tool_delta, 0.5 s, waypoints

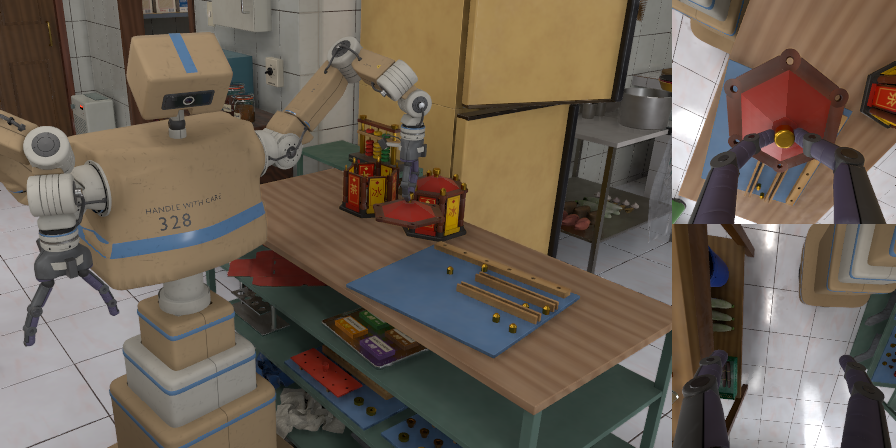R -448 601 994, 0 100 0, 74 0 68, 126, tips 0 -74 146, 0 74 147. L 193 570 1583, 0 100 -1, 36 1 93, 17, tips 0 17 145, 0 -16 145. Base. Camera 790, 0 38 92, 100 -1 0

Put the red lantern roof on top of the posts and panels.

R500500500500500500500 L588670482499500455485t500479490i500530484 B500500500
